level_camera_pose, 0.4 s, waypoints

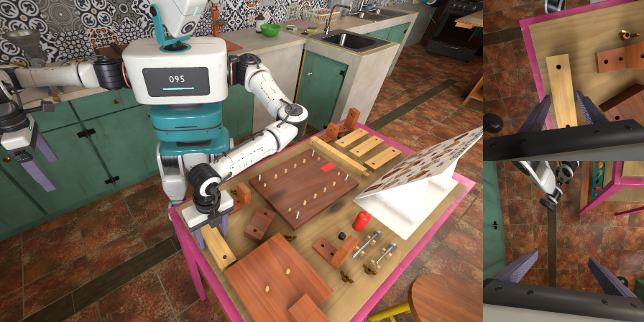R -574 503 491, 0 100 0, 48 0 -88, 128. L -81 648 357, 0 100 0, 84 0 55, 67. Base. Camera 678, 1 68 73, 100 -1 0
R356626373500600500548500412128 L480662339500600500584500555067 B500500500

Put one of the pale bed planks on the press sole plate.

L480661339500600500584500555039
